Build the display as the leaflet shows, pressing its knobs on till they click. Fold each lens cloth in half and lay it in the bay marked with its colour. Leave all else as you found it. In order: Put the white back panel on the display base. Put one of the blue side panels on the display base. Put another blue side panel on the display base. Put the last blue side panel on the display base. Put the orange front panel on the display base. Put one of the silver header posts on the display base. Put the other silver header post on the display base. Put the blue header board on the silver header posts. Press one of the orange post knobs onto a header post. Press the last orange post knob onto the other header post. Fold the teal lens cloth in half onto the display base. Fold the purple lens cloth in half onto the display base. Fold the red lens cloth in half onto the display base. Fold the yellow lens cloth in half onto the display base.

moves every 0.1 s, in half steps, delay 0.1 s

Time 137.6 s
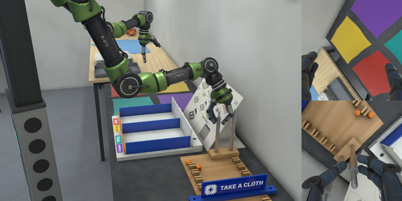C524 R570653531500600500414500551018t500483645i512518646m488517646e474599509 L498628719534587537442550436126t500575645i512426647m488426647e432576645

Ri500496500m500496500
Rt500505500i500496500m500496500
Rt500505500i500496500m500496500
Rt500505500i500496500m500496500
Rt500501500i500499500m500499500
Rt500509495i500493497m500493497
Rt500517491i500486494m500487494
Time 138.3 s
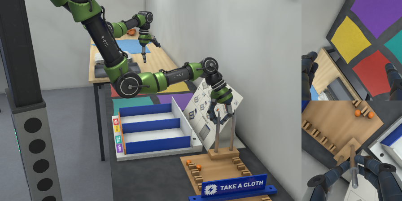C524 R570653531500600500414500551007t500488646i512513647m488513647e474599509 L498628719534587537442550436126t500575645i512426647m488426647e432576645

Rt500523486i500482491m500482491
Rt500521488m500483492
Ri500482492
hold
hold
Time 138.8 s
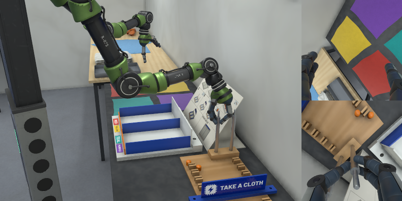C524 R570653531499600500414500551003t500491644i512512646m488511645e474599509 L498628719534587537442550436126t500575645i512426647m488426647e432576645

hold
hold
R498496500
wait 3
R500494498
R500490498
R500484498
R498480498
R498476498
